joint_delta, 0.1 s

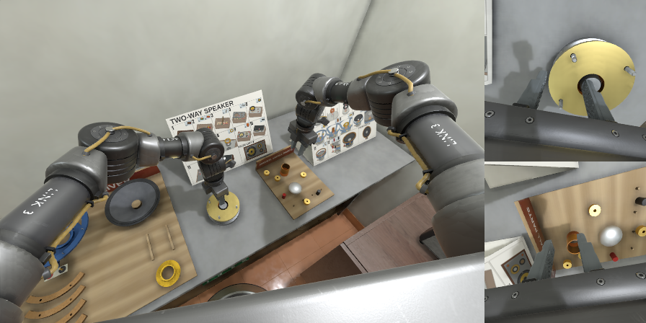R joints 87 22 -125 56 -58 16 18, 638 -321 132, 0 -1 -100, -93 -37 0, 36. L joints 75 -2 -113 67 -64 -6 96, 511 27 56, 0 0 -100, -91 -42 0, 54. Torso joints 875. Base. Camera 124 -12 763, 61 -9 -79, -15 -99 0

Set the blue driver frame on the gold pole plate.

R501501501502500499501500 L515510512528484500514506 B500500500
